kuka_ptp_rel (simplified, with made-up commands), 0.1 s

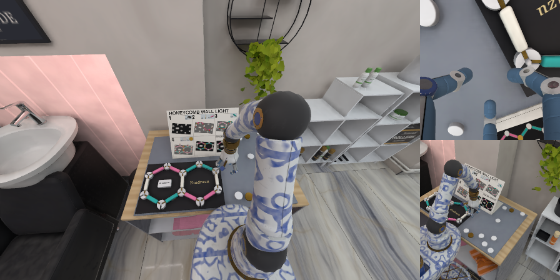R joints 3 23 7 124 -6 36 -21, 423 19 81, -3 -1 -100, 87 50 -3, 52, tips 0 -34 147, 29 17 146, -29 17 147. Torso joints 504. Base. Head -4 47. Camera 19 146 748, 68 -5 -73, -7 -100 0

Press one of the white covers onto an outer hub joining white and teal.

PTP_REL {A1 3.52, A2 -0.63, A3 -0.52, A4 1.07, A5 0.15, A6 -0.86, A7 -4.10}
GRIP(51.8)
